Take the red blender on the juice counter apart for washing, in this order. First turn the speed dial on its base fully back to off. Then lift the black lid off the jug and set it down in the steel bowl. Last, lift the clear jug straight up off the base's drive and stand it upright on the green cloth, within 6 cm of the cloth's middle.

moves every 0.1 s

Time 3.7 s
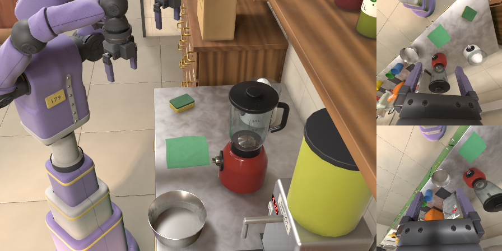C541 R457638465500600500565500576068e404609462 L484633526499600500565500576068e444607559

R497500500 L498499500
L498500500
L499502503500501500500
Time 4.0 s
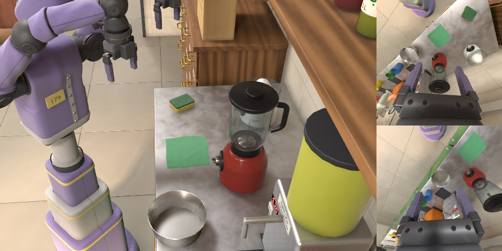C541 R457638465500600500565500576068e404609462 L484633526499600500565500576068e444607559

L501508511500503500500
L504515519499505501500
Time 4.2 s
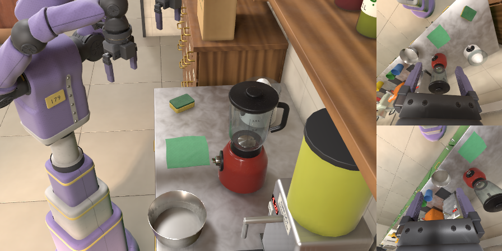C541 R457638465500600500565500576068e404609462 L485634528499600500566501575068e444608561

L506524525498508502500
L507534527498512502500e508525524
